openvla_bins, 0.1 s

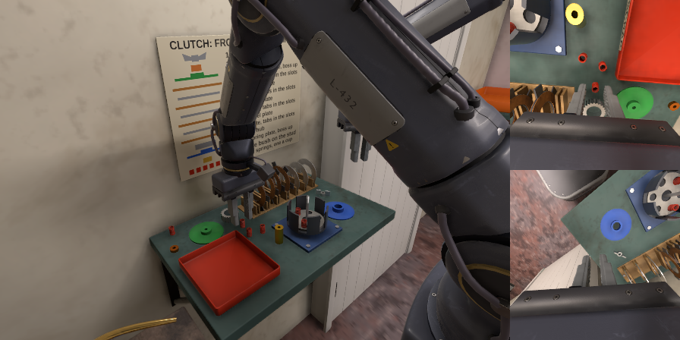R 257 -35 685, 4 90 43, -99 10 -11, 15. L -32 109 652, 4 90 43, -79 29 -55, 28. Base. Camera 408, -4 -90 -43

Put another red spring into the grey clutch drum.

128 128 128 128 128 128 34 128 128 128 128 128 128 66 128 128 128
